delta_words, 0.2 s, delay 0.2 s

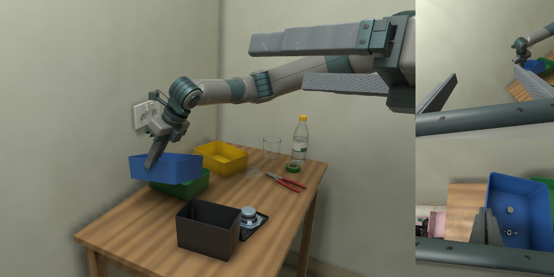R -172 437 896, -44 88 15, 56 15 81, 2. L 104 65 419, -73 11 67, 65 42 64, 128. Camera 1351, 0 37 93, 100 -1 0

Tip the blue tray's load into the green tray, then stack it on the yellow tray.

R right 14 up 27 away 49 tipnear 11 cw 15 tipleft 1 close 2 L away 1 tipaway 0
